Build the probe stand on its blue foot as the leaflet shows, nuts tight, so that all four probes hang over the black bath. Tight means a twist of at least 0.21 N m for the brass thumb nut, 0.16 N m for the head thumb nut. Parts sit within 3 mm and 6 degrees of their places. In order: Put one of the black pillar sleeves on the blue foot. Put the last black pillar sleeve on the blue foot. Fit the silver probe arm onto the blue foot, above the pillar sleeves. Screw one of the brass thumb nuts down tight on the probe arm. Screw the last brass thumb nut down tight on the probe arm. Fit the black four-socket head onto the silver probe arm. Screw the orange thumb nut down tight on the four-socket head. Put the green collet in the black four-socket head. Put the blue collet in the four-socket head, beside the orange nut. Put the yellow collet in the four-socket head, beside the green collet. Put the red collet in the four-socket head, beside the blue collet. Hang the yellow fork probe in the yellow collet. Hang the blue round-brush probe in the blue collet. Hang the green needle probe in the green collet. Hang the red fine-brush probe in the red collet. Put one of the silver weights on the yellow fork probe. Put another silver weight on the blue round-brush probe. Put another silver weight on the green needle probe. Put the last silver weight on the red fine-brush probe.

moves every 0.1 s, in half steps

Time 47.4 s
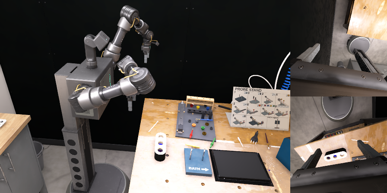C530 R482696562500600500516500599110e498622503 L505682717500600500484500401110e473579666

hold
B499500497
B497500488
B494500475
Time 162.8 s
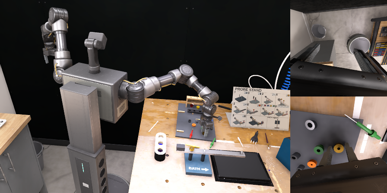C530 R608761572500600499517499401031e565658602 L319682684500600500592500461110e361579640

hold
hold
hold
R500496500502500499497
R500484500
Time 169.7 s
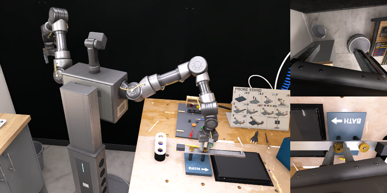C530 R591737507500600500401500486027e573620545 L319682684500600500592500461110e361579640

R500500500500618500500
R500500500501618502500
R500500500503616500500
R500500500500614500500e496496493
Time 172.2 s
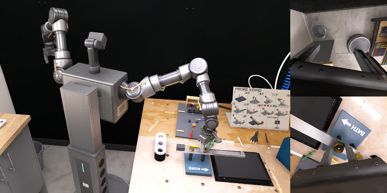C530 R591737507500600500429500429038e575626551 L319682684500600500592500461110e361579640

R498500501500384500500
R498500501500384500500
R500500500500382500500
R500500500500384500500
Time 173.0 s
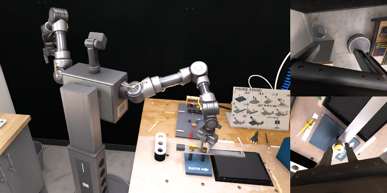C530 R591737507500600500579500438038e578635558 L319682684500600500592500461110e361579640

R500500500500384500500
R499500498500384500500
R500500500500384500500
R500500500500382500500
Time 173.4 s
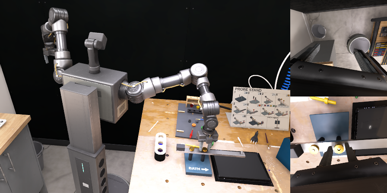C530 R591737507500600500598500518038e579639560 L319682684500600500592500461110e361579640

R499500498500384500500
R499500498500384500500
R500500500500408500486
R500500500500454500500e500498497
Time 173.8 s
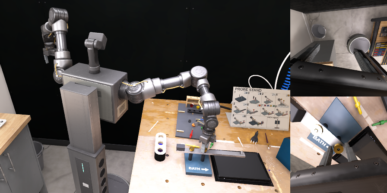C530 R591737507500600500557500582038e580644562 L319682684500600500592500461110e361579640

hold
hold
hold
hold
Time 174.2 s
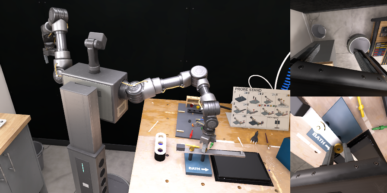C530 R591737507500600500553500585027e580643561 L319682683500600500592500461110e361579640

R498500501500524500500
R498500501502570499500
R500500503502604499500
R500500503501616502500
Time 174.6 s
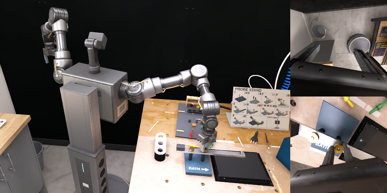C530 R591737507501600500589499546027e579641561 L319682683500600500592500461110e361579640

R500500503501616502500
R500500503500616500500
R500500503500616500500
R500500503500616500500
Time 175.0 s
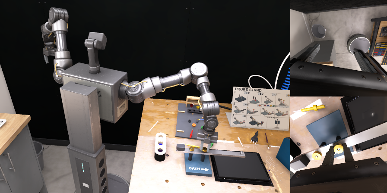C530 R591737507500600500597500474027e578637559 L319682683500600500592500461110e361579640

R501498502502616499500
R501498502502616499500e493472482
R501500502501618502500
R501500502501616502500
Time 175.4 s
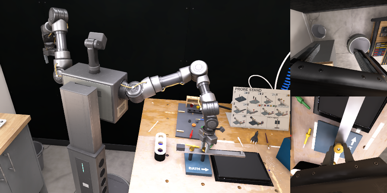C530 R591737507500600500544500410027e577632556 L319682684500600500592500461110e361579640

R501500502500616500500
R501500502500616500500
R500500500500616500500
R500500500500618500500
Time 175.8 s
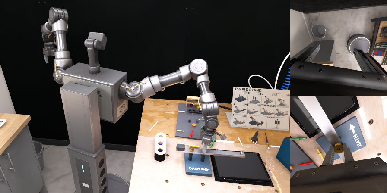C530 R591737507500600500453500412027e576628553 L319682684500600500592500461110e361579640

R500500500500618500500
R500500500500616500500e490476477
R500500500500616500500
R500498500500616500500
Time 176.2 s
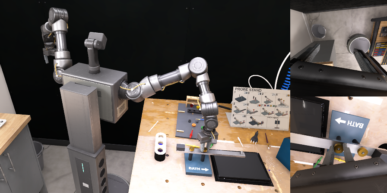C530 R591737507500600500403500476027e574624549 L319682683500600500592500461110e361579640

R500498500500616500500
R500498500500616500500
R500498500500614500500
R500498500500616500500
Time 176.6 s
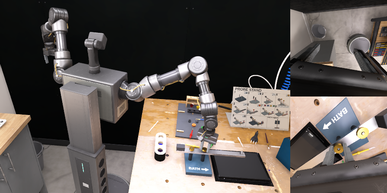C530 R591737507500600500418500557027e573620545 L319682684500600500592500461110e361579640

R500498500500618500500
R498498501500616500500e488480471
R500498500500592500500
R500498500502546499500
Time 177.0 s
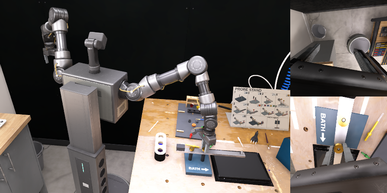C530 R591737507500600500476500597027e571617540 L319682683500600500592500461110e361579640

hold
R500498500500500500500
hold
R500498500500500500515
